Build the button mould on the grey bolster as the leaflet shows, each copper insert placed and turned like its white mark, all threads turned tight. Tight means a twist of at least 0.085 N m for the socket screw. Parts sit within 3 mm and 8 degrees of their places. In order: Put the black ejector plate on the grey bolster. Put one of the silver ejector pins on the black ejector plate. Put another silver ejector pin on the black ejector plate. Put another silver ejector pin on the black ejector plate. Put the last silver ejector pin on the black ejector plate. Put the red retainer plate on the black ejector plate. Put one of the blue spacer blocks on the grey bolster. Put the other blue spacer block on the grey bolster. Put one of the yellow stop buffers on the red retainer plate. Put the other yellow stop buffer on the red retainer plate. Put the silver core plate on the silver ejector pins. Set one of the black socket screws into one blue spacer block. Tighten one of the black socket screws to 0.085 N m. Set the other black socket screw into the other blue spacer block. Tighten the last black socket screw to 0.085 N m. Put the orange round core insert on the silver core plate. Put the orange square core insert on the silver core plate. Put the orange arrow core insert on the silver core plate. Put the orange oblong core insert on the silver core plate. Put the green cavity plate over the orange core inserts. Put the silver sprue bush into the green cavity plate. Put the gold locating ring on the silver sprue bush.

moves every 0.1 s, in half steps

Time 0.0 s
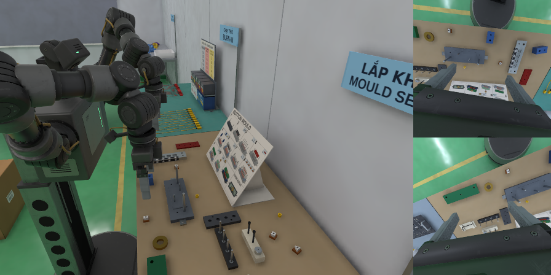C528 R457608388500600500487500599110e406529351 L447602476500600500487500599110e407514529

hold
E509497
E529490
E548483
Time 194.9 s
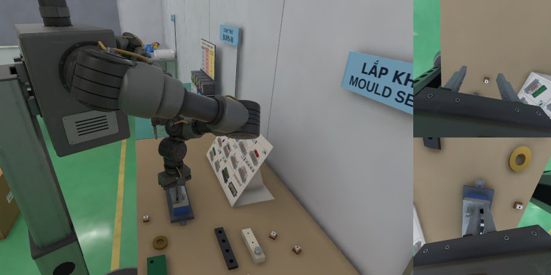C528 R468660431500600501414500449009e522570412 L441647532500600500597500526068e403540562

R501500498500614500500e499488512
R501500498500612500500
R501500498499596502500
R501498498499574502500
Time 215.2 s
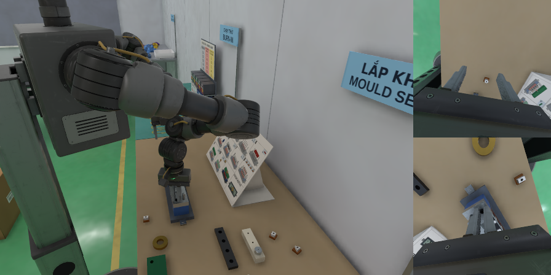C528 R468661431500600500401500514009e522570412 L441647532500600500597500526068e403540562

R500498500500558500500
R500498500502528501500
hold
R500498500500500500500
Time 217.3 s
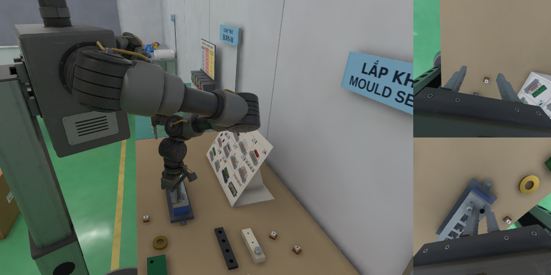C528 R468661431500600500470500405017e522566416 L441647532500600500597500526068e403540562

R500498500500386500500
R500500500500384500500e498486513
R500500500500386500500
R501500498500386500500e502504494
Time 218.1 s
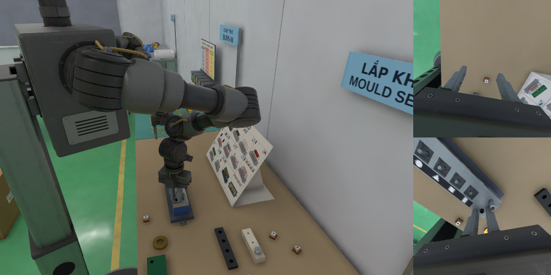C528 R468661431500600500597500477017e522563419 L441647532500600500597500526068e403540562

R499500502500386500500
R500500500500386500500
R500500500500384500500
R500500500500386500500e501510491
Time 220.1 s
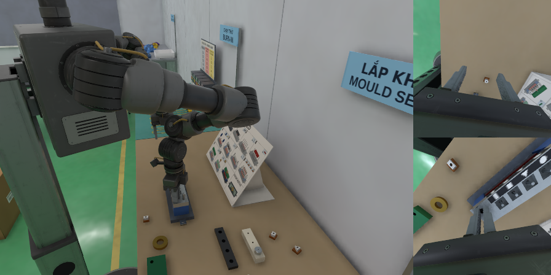C528 R468660431500600500528500596008e522563419 L441647532500600500597500526068e403541562

R500500500500582500500
R500500500502586501500
R500500500502586501500
R500500500500584500500e501506496
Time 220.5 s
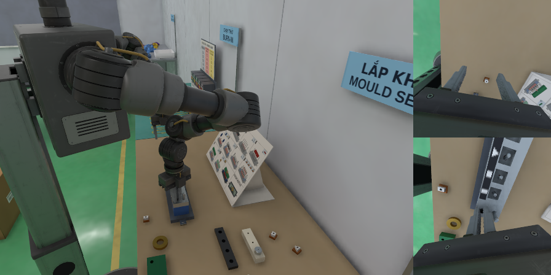C528 R468660431500600500578500562008e522566416 L441647532500600500597500526068e403540562

R500500500500586500500
R500500500500586500500
R500500500500584500500
R500500500500586500500
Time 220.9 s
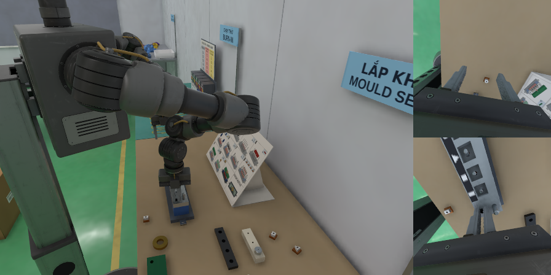C528 R468660431500600500600500505008e522567414 L441647532500600500597500526068e403541562

R500500500500586500500
R500500500500586500500
R500500500500586500500e499504494
R500500500500586500500
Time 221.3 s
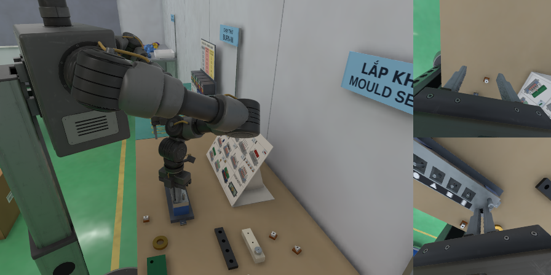C528 R468661431500600500584500446008e522569413 L441647532500600500597500526068e403540562

R500500500500586500500
R500500500500584500500e500506497
R500500500500586500500e500490510
R500500500500586500500
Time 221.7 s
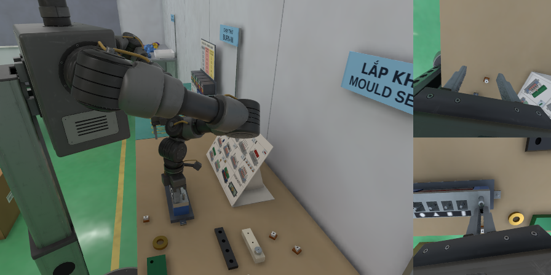C528 R468661431500600500536500407008e522570413 L441647532500600500597500526068e403540562

R500500500500584500500e502498501
R500500500500584500500
R500500500500584500500
R500500500500586500500e499506494
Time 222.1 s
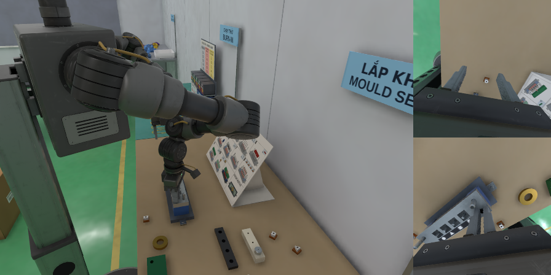C528 R468661431500600500476500403008e522570412 L441647532500600500597500526068e403540562

R500500500500576500500e501492506
R500500500500482500500e500500500
hold
hold
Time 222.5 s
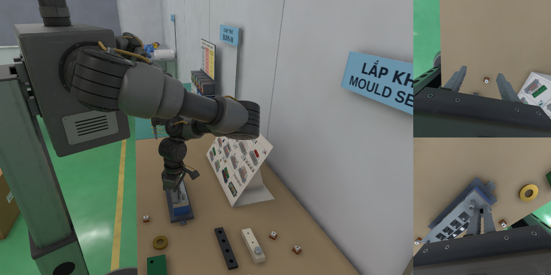C528 R468661431500600500476500403008e522571412 L441647532500600500597500526068e403541562

hold
hold
R500500500500516500500e499496504
R500500500500534500500e499484514
R500500500500542500500
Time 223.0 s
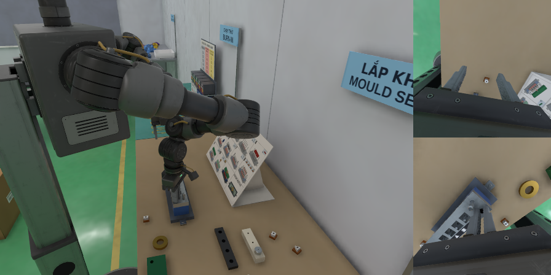C528 R468661431500600500466500406008e522569413 L441647532500600500597500526068e403540562

R500500500500540500500
R500500500500526500500
hold
hold
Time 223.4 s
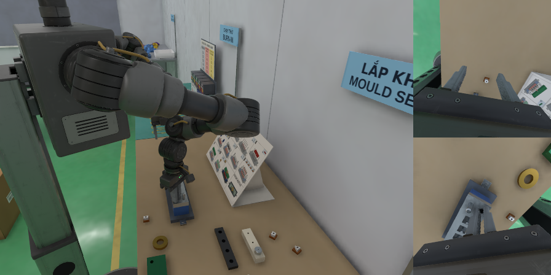C528 R468661431500600500449500414009e522569413 L441647532500600500597500526068e403540562

R500500500500500500510
R500500500500500500508
hold
hold
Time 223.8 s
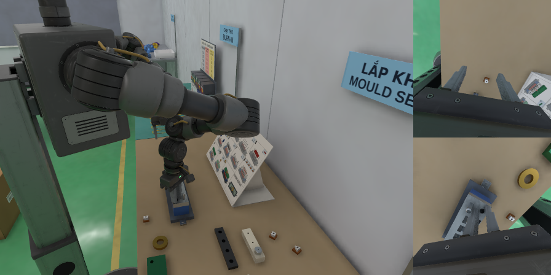C528 R468661431500600500449500414017e522569413 L441647532500600500597500526068e403540562

R500496500 L502500497500500500464
R500484500 L511502485
R501468498e505472514 L525504469
R514456495e515458506 L548510441500502500500
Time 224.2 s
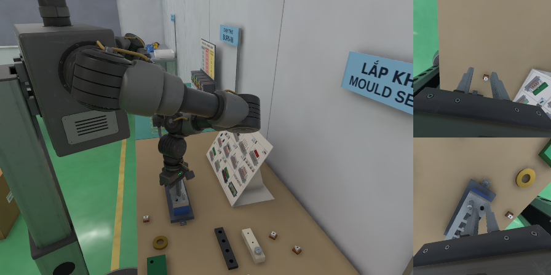C528 R468656431500600500449500414017e523567414 L445648528500600500597500526032e406541561

R531454488e529452487 L563518420500504500500
R562468476 L561534420
R592482466 L550550435500502500500
R612490458 L531568461
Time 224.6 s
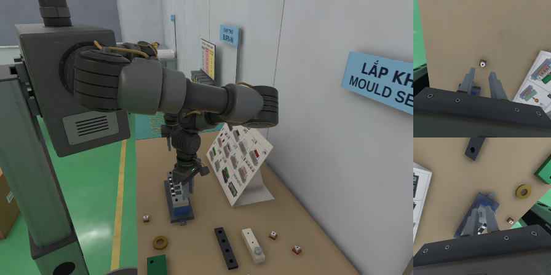C528 R483650426500600500449500414017e531558404 L457657513500600500597500524032e422549551

R622492455 L513578482
R625494455 L500564497
R626492456e525458374 L499544502e504526488
R623494454e513460393 L499520502
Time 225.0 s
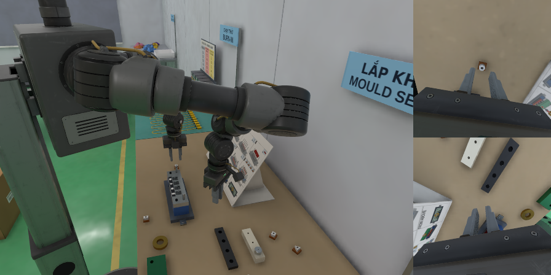C528 R510648417500600500449500414017e540550376 L457669512500600500597500523032e425559546

R623494454
R607494459
R588494468
R560496479
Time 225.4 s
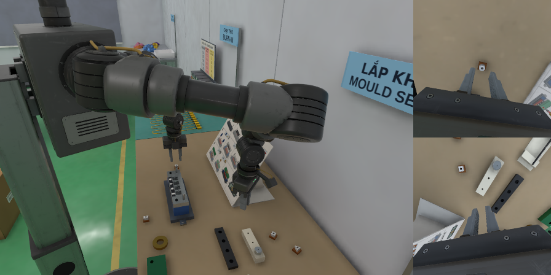C528 R531648409500600500449500414017e540544360 L457669512500600500597500523032e425559546

R537498487
R515498496
hold
R500500500
hold
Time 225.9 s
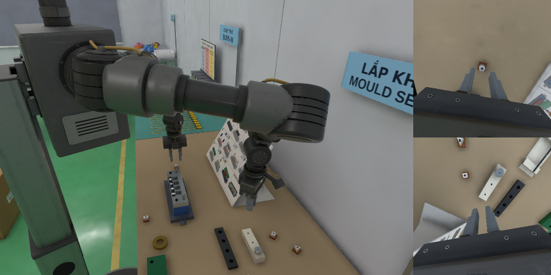C528 R534647408500600500449500414017e540543358 L457669512500600500597500524032e425559546

L500500500
L500506500
L501514498
L500526497
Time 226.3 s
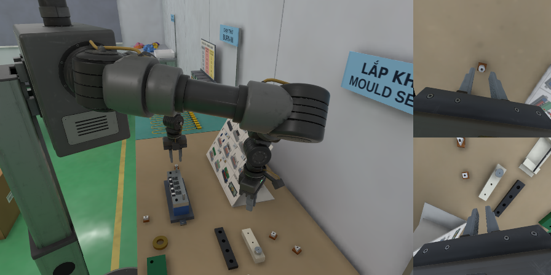C528 R534647408500600500449500414017e540543358 L458671512500600500597500524032e425560545

L500538497
L500538500
L500528500
L499514502
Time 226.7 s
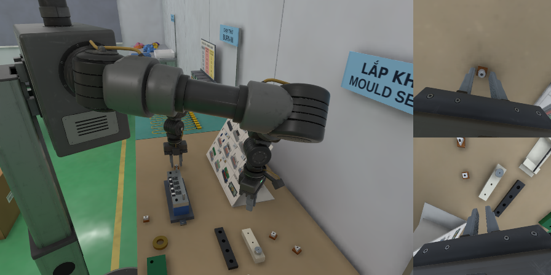C528 R534647408500600500449500414017e540543358 L458677512500600500597500524032e425565543

L497506500
hold
L500500500
L500500500500500500475
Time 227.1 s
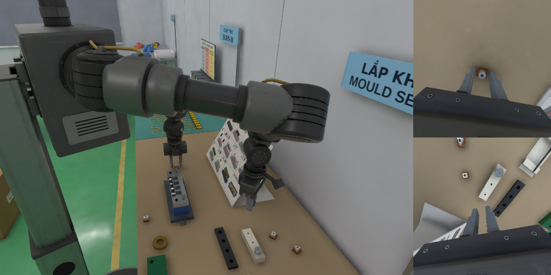C528 R534647408500600500449500414017e540543358 L457678512500600500597500524032e425566543

hold
hold
hold
hold
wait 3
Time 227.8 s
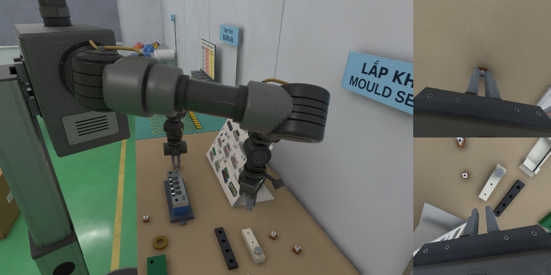C528 R534647408500600500449500414017e540543358 L457678512500600500597500524013e425566543

L500482500
L500460500
L501424498
L502398494e505430524
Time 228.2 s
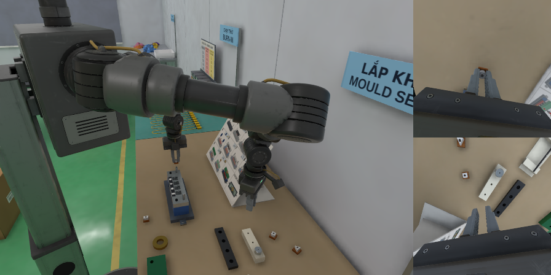C528 R534647408500600500449500414017e540543358 L458667512501600500597499524013e424560545

L504392478e514426515
L503404458e527436497
L506430428e544460473
L509454400502498501500e562484449
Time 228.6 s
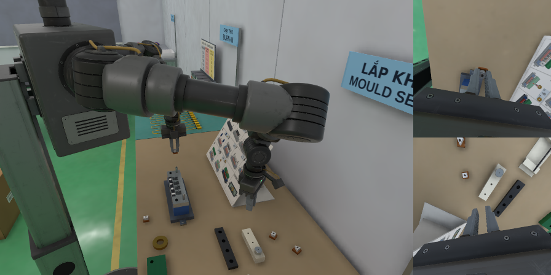C528 R534647408500600500449500414017e540543358 L458649501500600500597500524013e429547546

L511478377e574506425
L514492369500498500500e577518408
L513500373499498502500e570522405
L510504388499498502500e556522412
